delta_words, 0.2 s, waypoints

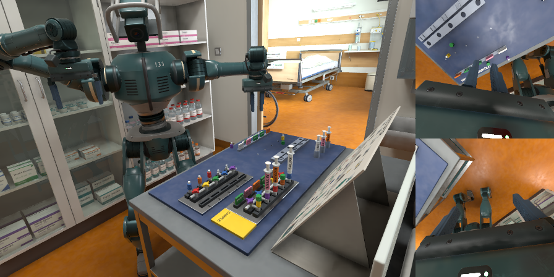R -411 153 756, 0 100 0, -97 0 -23, 110. L 183 272 977, 0 100 0, -100 0 -4, 24. Base. Camera 465, -3 37 93, 100 7 0

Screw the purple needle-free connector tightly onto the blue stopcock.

R left 2 tipaway 0 L left 2 up 1 tipaway 0 B489452501
